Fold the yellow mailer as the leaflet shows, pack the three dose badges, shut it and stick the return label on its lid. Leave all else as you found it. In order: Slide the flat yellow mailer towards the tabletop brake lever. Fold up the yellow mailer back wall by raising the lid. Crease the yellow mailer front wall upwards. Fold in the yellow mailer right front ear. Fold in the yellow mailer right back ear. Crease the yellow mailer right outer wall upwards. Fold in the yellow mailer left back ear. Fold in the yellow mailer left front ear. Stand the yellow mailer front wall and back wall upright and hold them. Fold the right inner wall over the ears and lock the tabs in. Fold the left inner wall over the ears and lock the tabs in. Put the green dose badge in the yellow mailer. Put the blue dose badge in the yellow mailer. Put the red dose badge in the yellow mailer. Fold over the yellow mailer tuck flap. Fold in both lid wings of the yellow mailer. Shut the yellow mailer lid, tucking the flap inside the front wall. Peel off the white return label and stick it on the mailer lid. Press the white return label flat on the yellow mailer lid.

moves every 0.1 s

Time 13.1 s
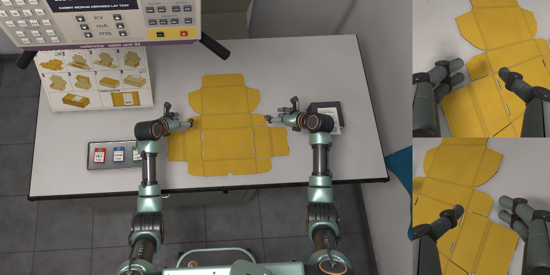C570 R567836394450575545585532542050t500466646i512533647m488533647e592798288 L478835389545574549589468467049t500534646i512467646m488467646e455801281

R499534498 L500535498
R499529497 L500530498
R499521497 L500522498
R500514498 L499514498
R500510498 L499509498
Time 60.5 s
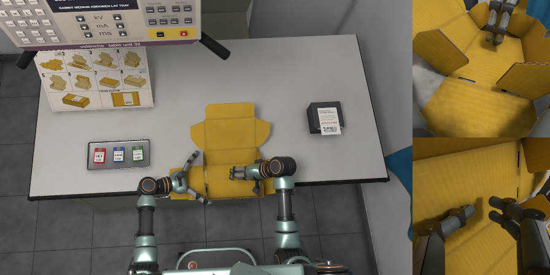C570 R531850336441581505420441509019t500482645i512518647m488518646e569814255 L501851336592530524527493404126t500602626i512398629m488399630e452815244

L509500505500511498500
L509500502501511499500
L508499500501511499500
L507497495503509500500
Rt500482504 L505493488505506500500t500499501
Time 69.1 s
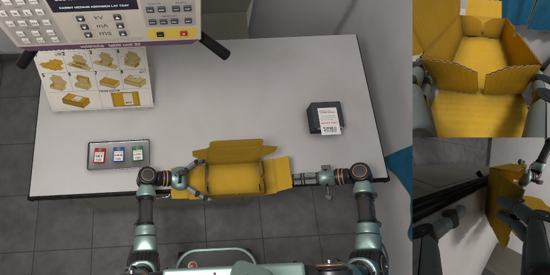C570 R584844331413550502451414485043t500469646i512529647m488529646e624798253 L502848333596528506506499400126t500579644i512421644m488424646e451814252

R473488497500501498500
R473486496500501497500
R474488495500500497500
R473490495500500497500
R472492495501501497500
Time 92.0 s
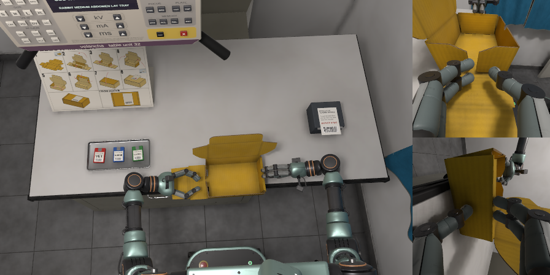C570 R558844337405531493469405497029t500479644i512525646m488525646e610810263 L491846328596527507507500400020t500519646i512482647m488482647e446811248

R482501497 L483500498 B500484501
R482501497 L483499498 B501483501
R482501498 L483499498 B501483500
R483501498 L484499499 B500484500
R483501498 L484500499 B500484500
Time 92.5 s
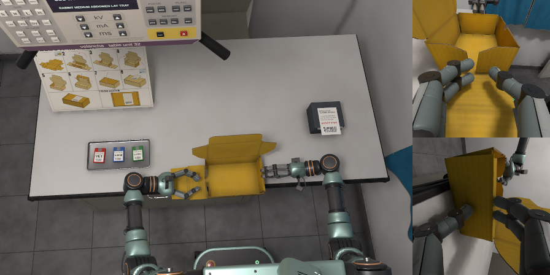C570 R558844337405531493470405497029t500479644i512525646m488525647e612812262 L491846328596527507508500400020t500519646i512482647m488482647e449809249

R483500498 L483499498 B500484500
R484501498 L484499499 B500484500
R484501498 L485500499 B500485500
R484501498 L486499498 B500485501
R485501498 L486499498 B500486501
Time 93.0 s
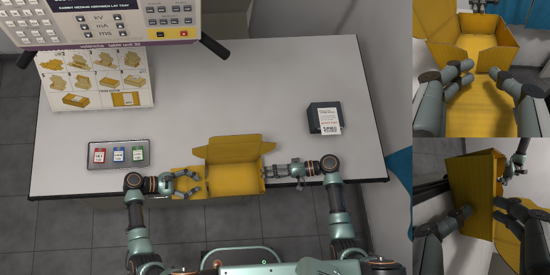C570 R558844337405531493470405497029t500479644i512525646m488525646e615813262 L490846328596527507508500400020t500519646i512482647m488482647e453807250

R485501498 L486500498 B500486500
R487501498 L488499499 B500488500
R488501498 L488499499 B500489500
R489501498 L490499499 B500490500
R490501498 L492500498 B500491500
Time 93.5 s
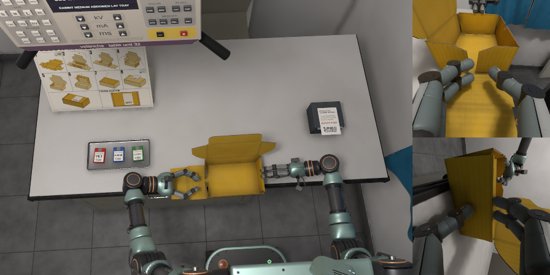C570 R557844337405531493470405497029t500479644i512525646m488525646e616814262 L490846328596527507508500400020t500519646i512482647m488482647e457805252

R492501498 L493499498 B500492500
R493501498 L493499499 B500494500
R494501498 L495499499 B500495500
R496501499 L496499499500501500500 B500496500
R498501499
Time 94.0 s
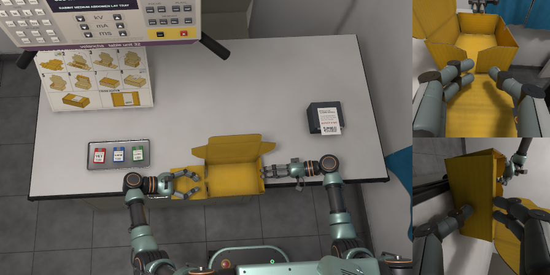C570 R557844337405531493470405497029t500479644i512525646m488525646e617814262 L490846328596527507507500400020t500519646i512482647m488482647e458804253

R499501499 L500499500 B500499500
hold
hold
hold
R500499499500500500500 L499481499
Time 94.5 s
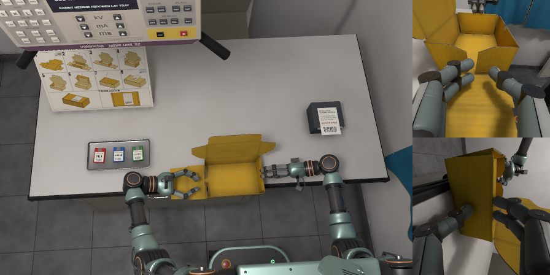C570 R557844337405531493469405497029t500479644i512525646m488525646e617814262 L490846328596527507507500400020t500519646i512482647m488482647e459803253

L499464500
Rt500501500i500495499m500496499 L507463503502498504500
Rt500502500m500496499 L518471506504496507500
L529480509506495510500
Rt500496502i500500501m500500501 L537489511507494511500
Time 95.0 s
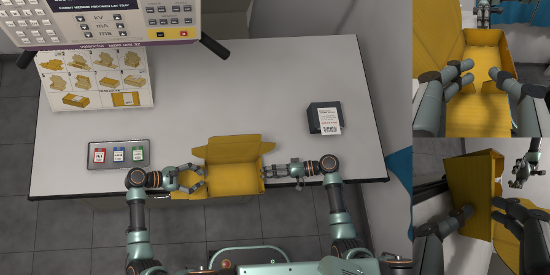C570 R557843337405530493470405497025t500481644i512523646m488523646e617814262 L496831331592536513511506401020t500519646i512482647m488482647e454802245

Rm500500501 L541497511507493510500
L541503508505494508500
Ri500498500 L541506505503495506500
Rm500498500 L540508505503495504500
L535512505503495503500
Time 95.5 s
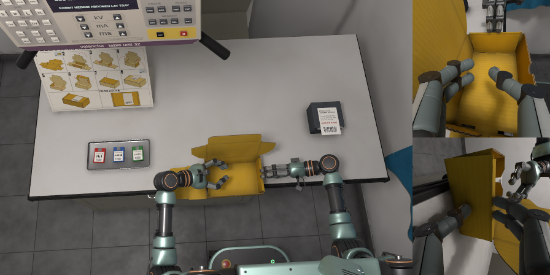C570 R557844337405530493470405497031t500476646i512524647m488524647e617814262 L519833336584547526520517404020t500519646i512482647m488482647e471811241

Ri500497500m500497500 L532516504502496503500
Ri500497499m500497499 L529518503501497503500
Ri500496499 L526519503502498502500
Rm500497499 L524519503502498501500
Rm500497499 L523518503501498501500
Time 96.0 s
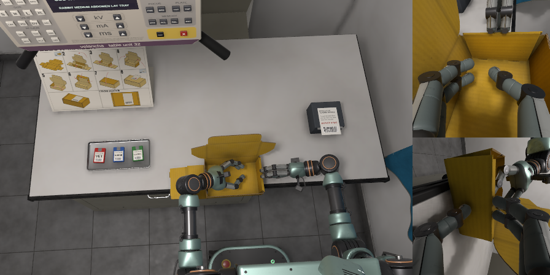C570 R557844337405530493470405497031t500476646i512524647m488524647e617814262 L534843339581549533525521406020t500519646i512482647m488482647e491816240

Ri500496499 L521515502501499500500
Rm500497499 L518512501501499499500
L516510500501499498500
Rm500496499 L514509500501499498500
L509505500
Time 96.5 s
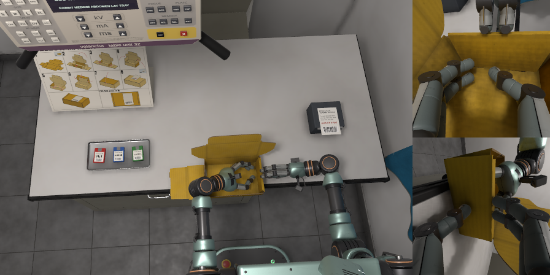C570 R557844337405530493470405497030t500476646i512524647m488523647e617814262 L544850340581547535528523407020t500519646i512482647m488482647e501816240

Ri500496498
L500500499
hold
Ri500496499 L500499499
L502499500
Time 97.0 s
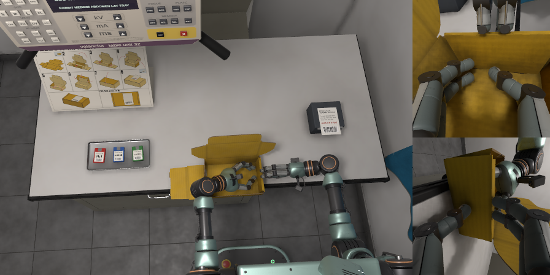C570 R557844337405530493470405497030t500476646i512523646m488523647e617814262 L545851340581547535528523407020t500519646i512482647m488482647e502816240

L505499500
L506499500
Ri500496500 L507499500
R500501499m500496500 L508499500
L508498500t500502501
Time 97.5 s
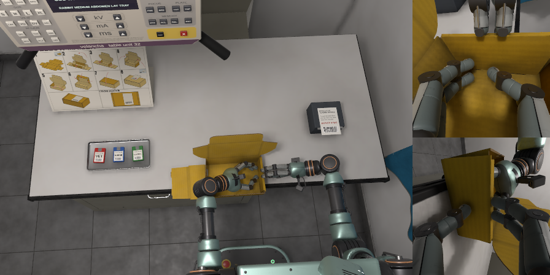C570 R558843337405530493470405497029t500476646i512522646m488522646e617814262 L547851340581547535527523407018t500517645i512482647m488482647e504816240

Rm500497500 L507498500
Rm500498500
Ri500498501 L504498501t500504502
Lt500505502
Ri500499501
Rm500499501 Lt500506502
hold
R497502498500500500500i500499501 L505498500t500506502
R497501498500500501500 L506498500t500506502
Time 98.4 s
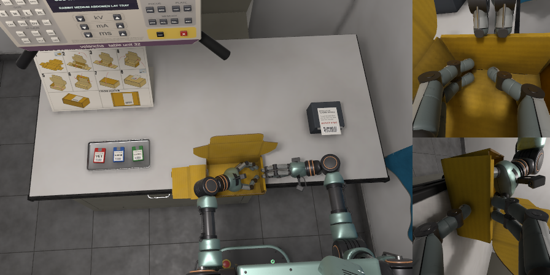C570 R558843337405530493470404497029t500476646i512522646m488522647e618814262 L548851340581548535527523406018t500517645i512482647m488482647e505816240

R496501498500500502500i500500501m500500501 L506498500500499499500t500507502
R496501499500500502500m500499500 L506498500
R495500499499500502500m500499500 L507498500
R494500499500500502500m500500499
R494500498500500502500i500500499 Lt500508503
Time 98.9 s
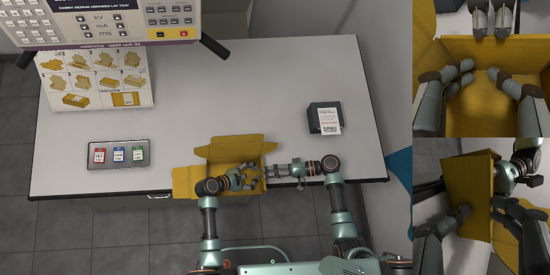C570 R558843337404527493473404497029t500476645i512523647m488522647e618814263 L548851340580548535527523407018t500517644i512482647m488482647e506816240

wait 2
Rm500499501
R494499498i500499500 L507498500t500509504
hold
Lt500510504
Lt500510503
hold
R494501498 Lt500511503
R494502498 L506499500
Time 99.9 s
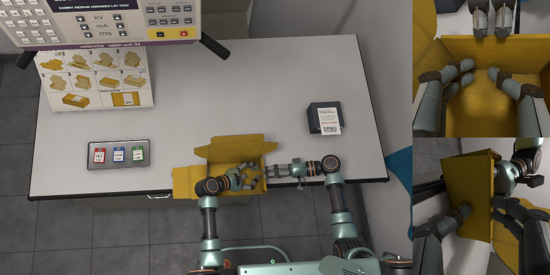C570 R558843337404527493473404497030t500476645i512523646m488523647e618814263 L548851340580548535527523407019t500518645i512482647m488482647e506816240

R494503498500500502500t500499501m500499499
R494504498500500503500i500498500 Lt500511503
R494505498
R494505498499500502500t500496502i500496500 L506500500t500512503
R494506498m500496499
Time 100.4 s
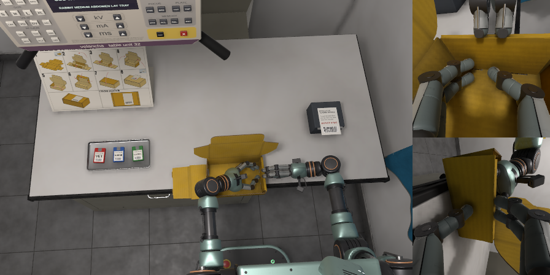C570 R559844337403524494476403497030t500480644i512526647m488526647e619813263 L548851340580548535527523407019t500518645i512482647m488482647e505816240

R494506498t500494502i500494499m500495499
Rt500492503i500492499m500493499 Lt500512503
Rt500491503i500491499m500492499 Lt500513503
Rt500490504i500490499m500491499
Rt500489504i500489498m500490499 L506500500
Rm500490498 Lt500512503
Rt500489503i500488497m500489498
R493506498t500488503i500488497
Ri500487497m500489498
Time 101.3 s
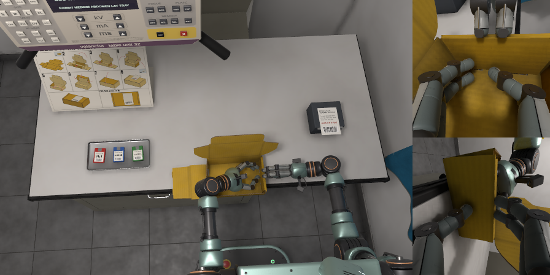C570 R559845337403524493477403497032t500477645i512526647m488526647e619813264 L549851340580548535527523407019t500519645i512482647m488482647e505816241

Rt500488503m500488497
Ri500486497
Ri500486496m500487496
R495506498500500497500t500491502i500486496
R495505498500500493500i500485496m500487497 L505500500
R497505499499500490500t500495501i500485496m500487497 L504500499t500511504
